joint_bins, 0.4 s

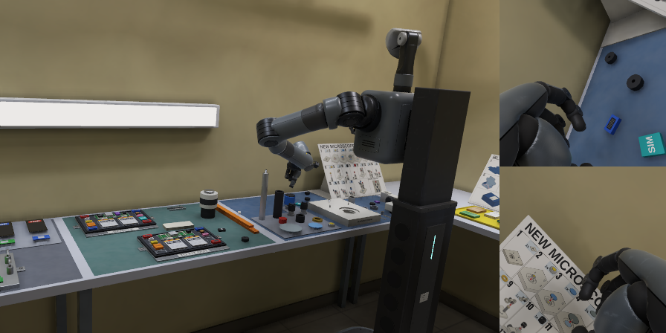R joints 18 43 12 113 49 -95 3, 561 -386 324, 0 0 -100, 98 22 0, 16, tips 17 24 108, 26 69 109, 6 44 75, -13 40 67. L joints 53 49 -86 106 18 -46 56, 556 44 91, 15 12 -98, -78 62 -4, 21, tips 17 -20 108, 26 -72 109, 6 -43 75, -13 -40 67. Torso joints 699. Base. Camera -945 1305 588, 81 -55 -21, -54 -84 8

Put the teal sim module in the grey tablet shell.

128 128 128 128 128 128 128 42 128 128 128 128 128 128 128 128 128 128 128 128 119 110 117 105 114 161 105 56 128 128 128 128 128 128 128 128 128 128 128 128 128 128 128 128
